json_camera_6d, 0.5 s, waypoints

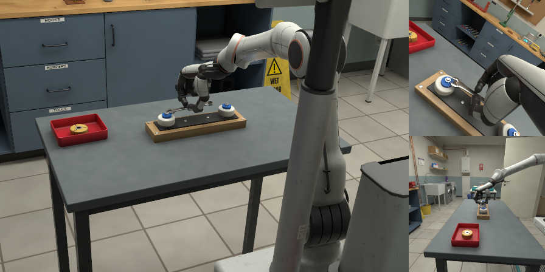R -53 -89 1642, -23 85 48, -60 -51 61, 0, tips 25 51 155, 26 79 157, 10 64 89, -14 61 80, -32 59 72. Camera 791, 6 -87 -49
{"arm": {"position": [-0.053, -0.089, 1.642], "rotation": [-0.765, 0.146, -0.627, -0.600, -0.514, 0.613], "gripper": 0.000, "thumb": [0.025, 0.051, 0.155], "index": [0.026, 0.079, 0.157], "middle": [0.010, 0.064, 0.089], "ring": [-0.014, 0.061, 0.080], "little": [-0.032, 0.059, 0.072]}}

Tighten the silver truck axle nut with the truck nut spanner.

{"arm": {"position": [-0.056, -0.086, 1.636], "rotation": [-0.776, 0.133, -0.616, -0.584, -0.519, 0.624], "gripper": 0.000, "thumb": [0.026, 0.056, 0.153], "index": [0.027, 0.074, 0.155], "middle": [0.009, 0.064, 0.090], "ring": [-0.015, 0.061, 0.080], "little": [-0.031, 0.059, 0.073]}}
